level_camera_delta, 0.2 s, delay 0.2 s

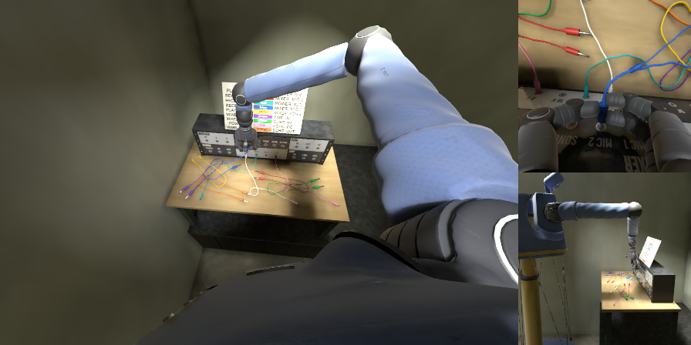R -60 722 714, 1 99 15, -100 0 6, 6, tips 0 -18 157, 15 9 160, -15 12 160. Head -19 53. Camera 857, 1 80 60, 100 -1 0

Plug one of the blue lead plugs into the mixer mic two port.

R501500506500500500494t500519489i500483490m500483490 E501500
